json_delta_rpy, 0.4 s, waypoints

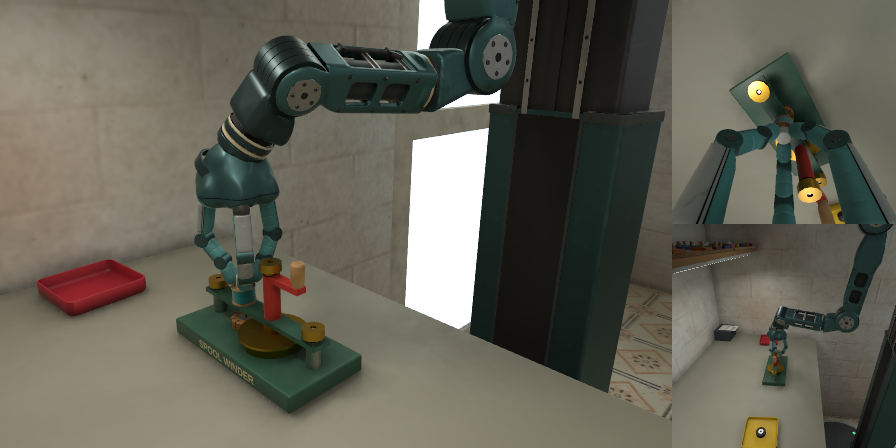R 421 -52 95, -1 0 -100, -68 74 1, 13, tips 0 -14 152, 13 8 153, -13 8 153. Base. Camera 628 484 340, -51 -80 -31, -84 54 0

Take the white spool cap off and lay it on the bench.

{"arm": {"position": {"x": 0.0, "y": 0.0, "z": 18.0}, "rotation": {"roll": -0.2, "pitch": -0.3, "yaw": 0.6}, "grip": 0.12, "thumb": {"thumb_x": 0.0, "thumb_y": 24.5, "thumb_z": -15.2}, "index": {"index_x": -28.6, "index_y": -16.9, "index_z": -22.4}, "middle": {"middle_x": 30.4, "middle_y": -17.3, "middle_z": -24.4}}}
